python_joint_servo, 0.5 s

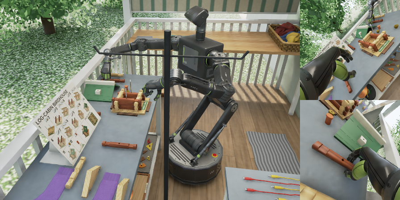R joints 70 61 -76 40 124 -73 -84, 517 -521 19, 1 0 -100, 60 80 0, 36, tips 15 21 124, 24 72 125, 6 72 125, -10 40 66, -21 39 60. L joints 77 52 -54 83 108 -72 -35, 552 222 243, 11 -22 -97, -44 86 -25, 37, tips 15 -21 124, 24 -73 125, 6 -73 125, -10 -40 66, -22 -39 59. Torso joints 385. Base. Camera 1145 1225 942, -43 -73 -53, -86 52 -3
right.servo_j([1.218, 1.062, -1.331, 0.696, 2.170, -1.267, -1.472])
right.gripper.move(0.036)
right.move_thumb(0.015, 0.021, 0.124)
right.move_index(0.024, 0.072, 0.125)
right.move_middle(0.006, 0.072, 0.125)
right.move_ring(-0.010, 0.040, 0.066)
right.move_little(-0.021, 0.039, 0.060)
left.servo_j([1.347, 0.911, -0.934, 1.446, 1.879, -1.263, -0.618])
left.gripper.move(0.037)
left.move_thumb(0.015, -0.021, 0.124)
left.move_index(0.024, -0.073, 0.125)
left.move_middle(0.006, -0.073, 0.125)
left.move_ring(-0.010, -0.040, 0.066)
left.move_little(-0.022, -0.039, 0.059)
torso.move(0.385)
base.move(0.000, 0.000, 0.000)

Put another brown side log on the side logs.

right.servo_j([1.218, 1.061, -1.330, 0.695, 2.170, -1.267, -1.473])
right.gripper.move(0.008)
right.move_thumb(0.016, 0.034, 0.122)
right.move_index(0.024, 0.064, 0.126)
right.move_middle(0.006, 0.064, 0.124)
right.move_little(-0.021, 0.040, 0.059)
left.move_ring(-0.010, -0.040, 0.065)
